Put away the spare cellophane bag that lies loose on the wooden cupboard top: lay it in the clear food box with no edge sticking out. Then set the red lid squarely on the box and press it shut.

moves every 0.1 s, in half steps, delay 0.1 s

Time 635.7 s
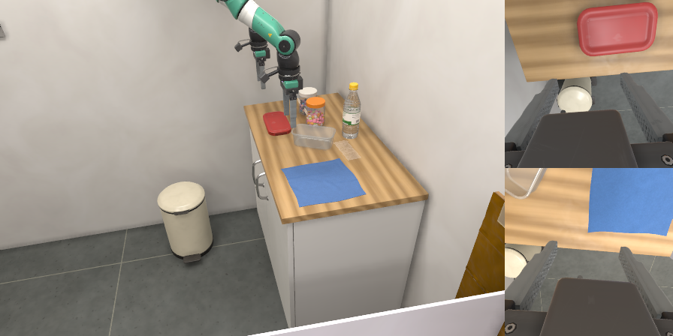C534 R520644530500600500516500401080e479540547 L498650625500600500516500401080e458545644

hold
B501498498
B505491491
B509481482
B514471473
B518462465
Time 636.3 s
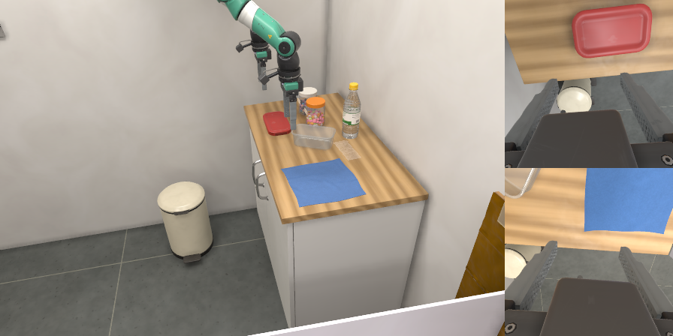C534 R520644523500600500513500401080e480540538 L501650618500600500513500401080e463545636

B522454457
B525447450
B527441444
B529436440
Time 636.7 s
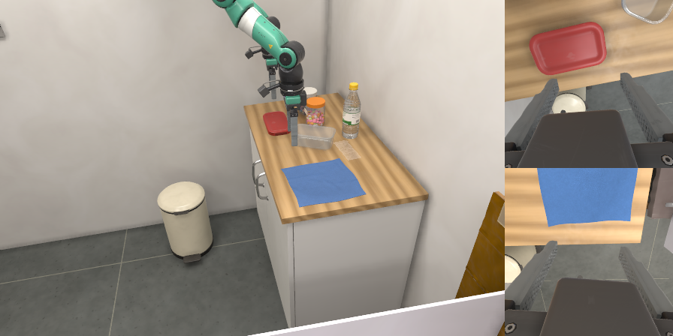C534 R518644493500600500500500400080e481540512 L511650590500600500501500400080e477545611

B530433437
B531432436
B531432436
B530433438
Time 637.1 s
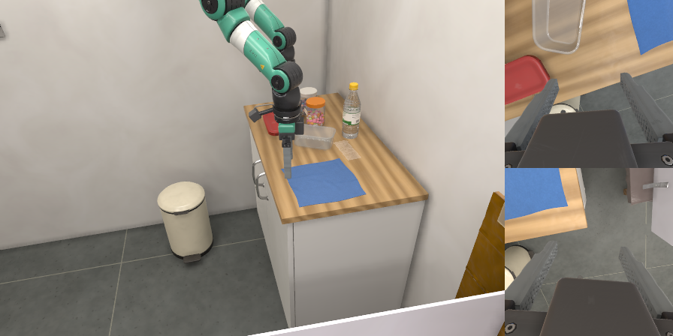C534 R510644452500600500483500401080e477540476 L520649549500600500484500401080e490545575

B528436440
B525441445
B523448450
B521455457
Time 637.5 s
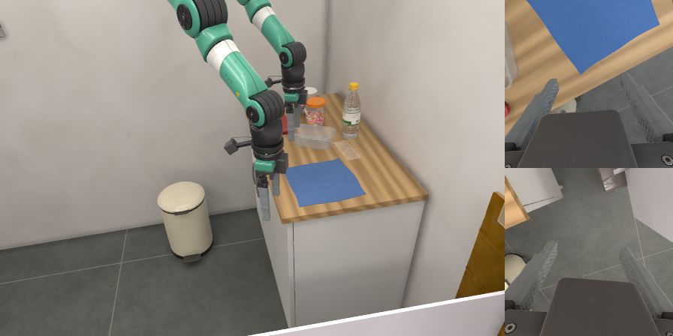C534 R496644415500600500467500405080e467540446 L521649509500600500468500405080e496545541

B518464465
B514472474
B509482483
B504492492
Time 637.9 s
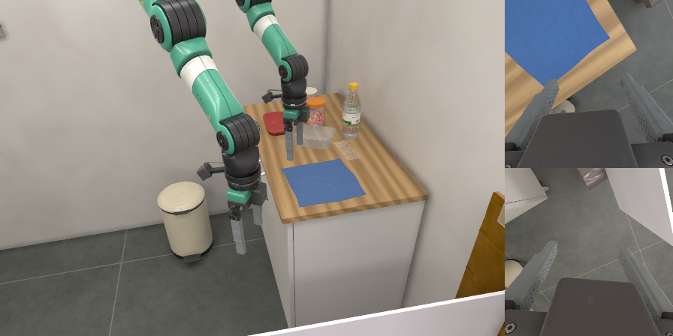C534 R486644396500600500459500409080e461540431 L519649487500600500459500409080e497545524

hold
hold
hold
hold
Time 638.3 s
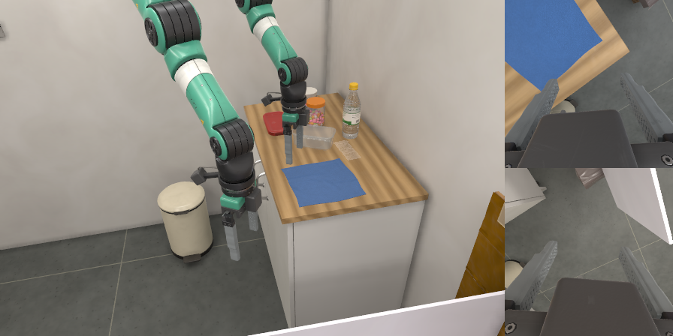C534 R485644395500600500458500409080e460540431 L519650486500600500459500409080e497545523

hold
E504500
E516500
E536500
E561500
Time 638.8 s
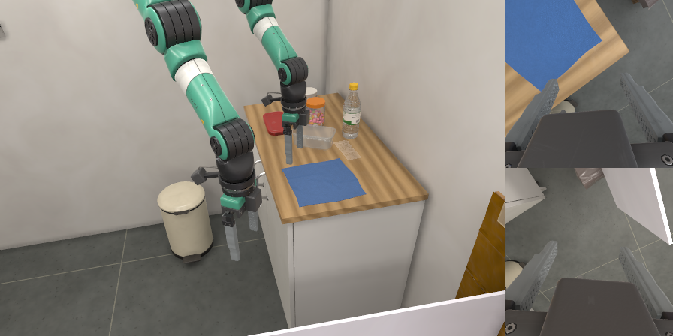C534 R485644395500600500458500409080e460540431 L519650486500600500459500409080e497545523

E588500
E613500
E636500
E655500
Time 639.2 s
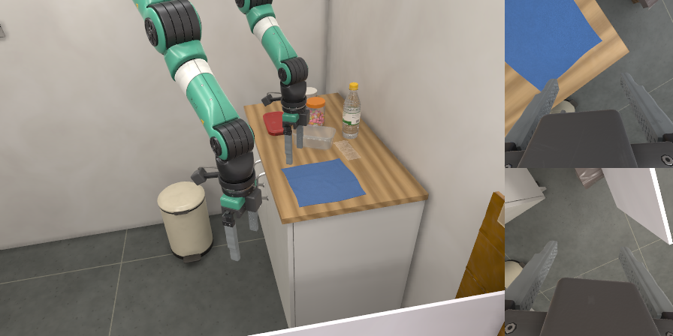C534 R485644395500600500458500409080e460540431 L519650486500600500459500409080e497545523

E671500
E682500
E690500
E693500
